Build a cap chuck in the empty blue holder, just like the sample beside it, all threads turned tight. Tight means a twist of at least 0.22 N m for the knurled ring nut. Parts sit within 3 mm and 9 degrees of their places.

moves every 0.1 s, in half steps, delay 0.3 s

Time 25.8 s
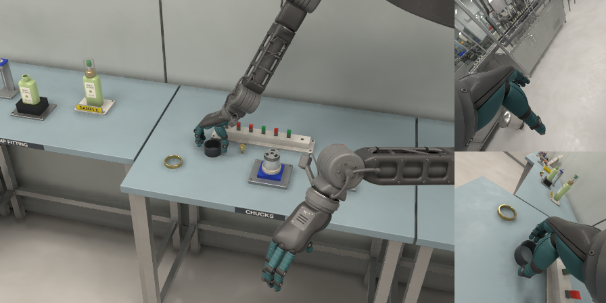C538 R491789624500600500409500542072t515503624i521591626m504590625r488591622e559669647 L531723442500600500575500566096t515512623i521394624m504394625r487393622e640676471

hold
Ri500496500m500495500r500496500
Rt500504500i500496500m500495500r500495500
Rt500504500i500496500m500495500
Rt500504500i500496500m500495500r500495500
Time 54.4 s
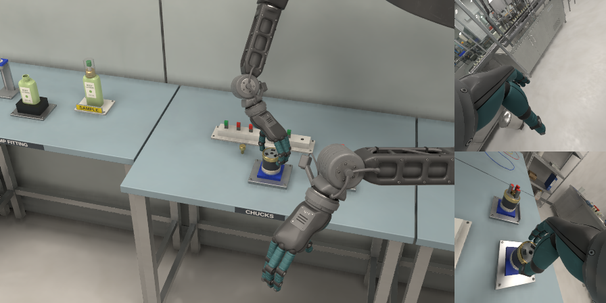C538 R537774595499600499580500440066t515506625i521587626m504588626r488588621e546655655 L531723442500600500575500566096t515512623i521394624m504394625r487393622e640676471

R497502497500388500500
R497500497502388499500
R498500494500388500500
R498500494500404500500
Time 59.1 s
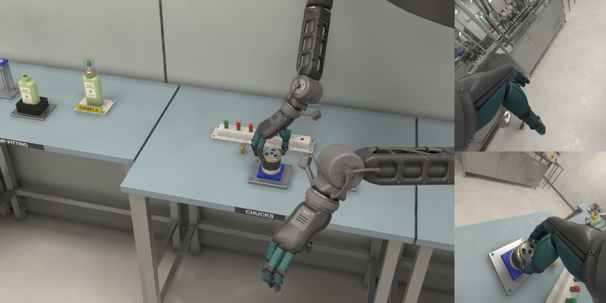C538 R536774594500600499402500481051t515511624i521577625m504577626r488571621e577660660 L531723442500600500575500566096t515512623i521394624m504394625r487393622e640676471

R501500497502566499500
R499500498502536499500e513520463
R499500498500514500500t500522497m500492498
hold
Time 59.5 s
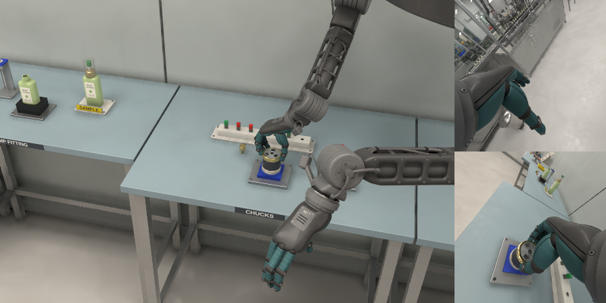C538 R535774594500600499417501556051t515511624i521577625m504577626r488571621e595672644 L531723442500600500575500566096t515512623i521394624m504394625r487393622e640676471

R501500497500500500500
hold
hold
Rt500511499i500494499m500496499
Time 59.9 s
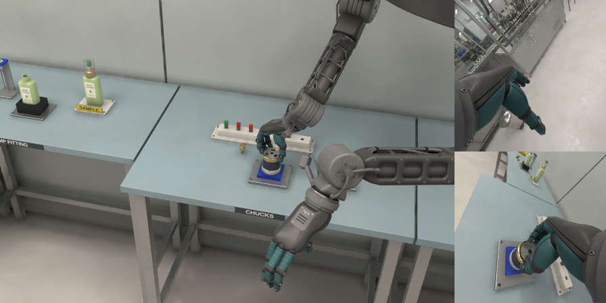C538 R535774594500600499428500570051t515511624i521577625m504577626r488571621e597675639 L531723442500600500575500566096t515512623i521394624m504394625r487393622e640676471

Rt501500500i500499500m500499500
R499500498500498500500t500498500i500502500m500502500r500502500
R500500500500494500500t500496500i500504500m500504500r500505500
R499500498500476500500t500492500i500509500m500510500r500514500
R499500498500454500500t500495500i500509500m500510500r500514500
R500500500500424500500t500499500i500505500m500506500r500511500e452460570
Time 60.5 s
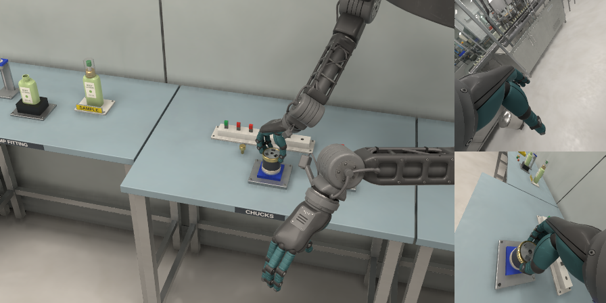C538 R535774594500600500428500569054t515510624i521579626m504578626r488571621e597675639 L531723442500600500575500566096t515512623i521394624m504394625r487393622e640676471

R500500500500400500500m500501500
R501500502500388500500
R502500499497386499500e401438567
R501498497497388499500
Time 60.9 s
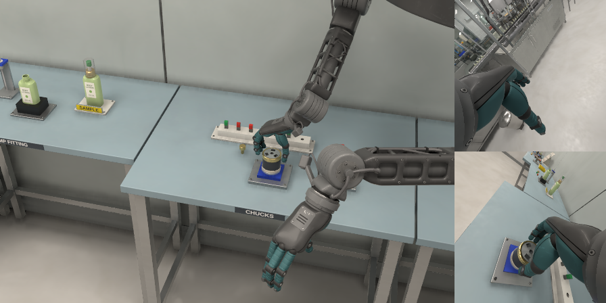C538 R536774593500600500409500541069t515504624i521588626m504589626r488586621e592670648 L531723442500600500575500566096t515512623i521394624m504394625r487393622e640676471

R500498500500388500500e399446533
R502500499500386500500
R500500500499386498500
R503500501499388498500
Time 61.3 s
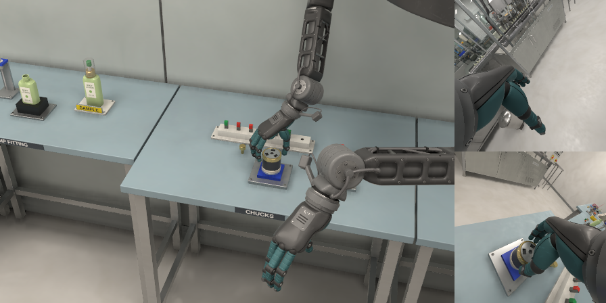C538 R536774593499600500408499461067t515506624i521588626m504588626r488587621e573658662 L531723442500600500575500566096t515512623i521394624m504394625r487393622e640676471

R501500504499392498500
R504502505501392497500
R496500501500390500500e454516471
R494498500498388501500
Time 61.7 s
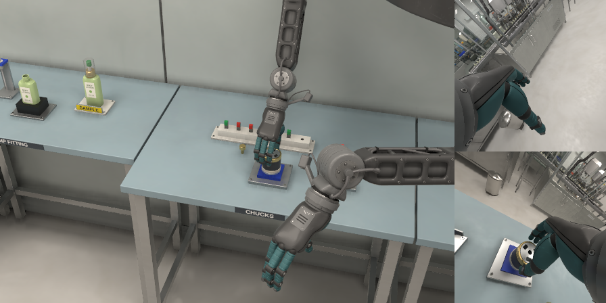C538 R536774593499600500468499405067t515506624i521588626m504588626r488587621e560651664 L530723442500600500575500566096t515512623i521394624m504394625r487393622e640676471

R498498501500386500500
R498500501500386500500
R496500501502388499500
R497500499502388499500
